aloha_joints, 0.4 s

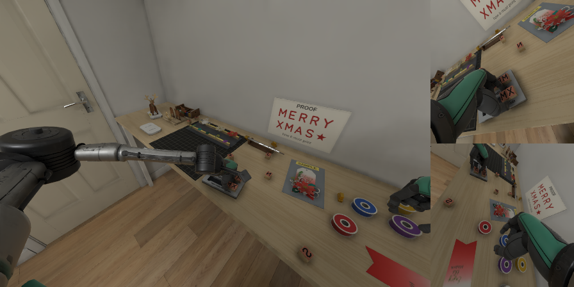R joints 90 95 -82 119 107 -57 -26, 423 -328 138, 1 0 -100, 70 71 0, 18, tips 15 24 124, 16 70 126, 6 44 74, -10 40 66, -22 39 60. L joints 93 50 -102 118 46 -59 68, 493 97 32, 0 -2 -100, -97 24 -1, 17, tips 14 -25 124, 15 -70 126, 6 -45 63, -10 -43 56, -22 -41 51. Torso joints 251. Base. Head 17 29. Camera 139 27 471, 78 26 -57, 29 -95 -3
[1.620, 0.880, -1.780, 2.056, 0.802, -1.024, 1.191, 0.18, 0.014, -0.025, 0.124, 0.015, -0.070, 0.126, 0.006, -0.045, 0.063, -0.010, -0.043, 0.056, -0.022, -0.041, 0.051, 1.579, 1.666, -1.427, 2.072, 1.862, -0.996, -0.462, 0.19, 0.015, 0.024, 0.124, 0.016, 0.070, 0.126, 0.006, 0.044, 0.074, -0.010, 0.040, 0.066, -0.022, 0.039, 0.060, 0.251, 0.000, 0.000, 0.000, 0.301, 0.499]

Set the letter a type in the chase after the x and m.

[1.626, 0.881, -1.775, 2.059, 0.811, -1.030, 1.187, 0.19, 0.015, -0.023, 0.124, 0.015, -0.071, 0.126, 0.006, -0.044, 0.073, -0.010, -0.041, 0.065, -0.021, -0.040, 0.057, 1.579, 1.666, -1.427, 2.072, 1.862, -0.995, -0.462, 0.19, 0.015, 0.024, 0.124, 0.015, 0.069, 0.126, 0.006, 0.044, 0.074, -0.010, 0.040, 0.066, -0.021, 0.039, 0.060, 0.251, 0.000, 0.000, 0.000, 0.300, 0.499]
